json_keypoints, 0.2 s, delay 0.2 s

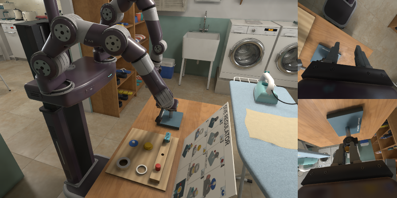R 485 70 944, 0 71 -70, -100 0 0, 17. L 325 189 1005, -27 0 -96, -37 92 10, 46. Base. Camera 621 -679 1453, -27 81 -52, 95 32 1
{"right": {"points": [485.0, -15.1, 1028.7, 503.5, 70.0, 944.0, 466.4, 70.0, 944.1]}, "left": {"points": [358.0, 189.0, 1120.1, 313.0, 218.8, 1008.0, 337.2, 158.2, 1001.4]}, "base": [0.0, 0.0, 0.000]}

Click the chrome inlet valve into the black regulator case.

{"right": {"points": [485.8, -14.7, 1025.3, 495.1, 70.5, 940.7, 475.1, 70.4, 940.8]}, "left": {"points": [358.3, 189.0, 1119.9, 313.2, 218.8, 1007.9, 337.4, 158.2, 1001.3]}}
